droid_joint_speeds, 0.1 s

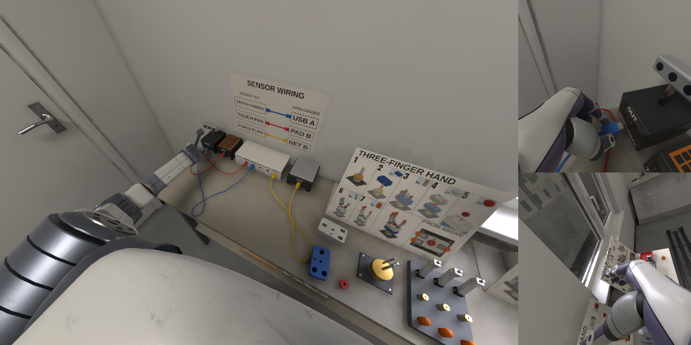R joints 11 147 17 141 -97 76 6, 431 -340 552, 86 -6 -50, -12 -99 -9, 96, tips 15 -12 123, 21 106 124, 4 106 125, -13 107 122, -28 104 102. L joints 12 47 -15 75 3 -49 119, 597 587 52, 64 -5 -77, -7 -100 1, 4, tips 18 -34 124, 16 -61 125, 6 -45 63, -10 -43 56, -22 -41 51. Torso joints 759. Base. Head 25 50. Camera 120 33 686, 58 27 -77, 43 -90 0

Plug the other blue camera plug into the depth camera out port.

[0.00, 0.00, 0.00, 0.00, 0.00, 0.00, 0.00, 0.00, 0.000, 0.000, 0.000, 0.000, 0.000, 0.000, 0.000, 0.000, 0.000, 0.000, 0.000, 0.000, 0.000, 0.000, 0.000, 0.04, 0.00, 0.00, -0.06, 0.02, 0.04, -0.04, 1.00, 0.000, 0.000, 0.000, 0.000, 0.000, 0.000, 0.000, 0.000, 0.000, 0.000, 0.000, 0.000, 0.000, 0.000, 0.000, 0.000, 0.000, 0.000, 0.00, 0.00, 0.00]
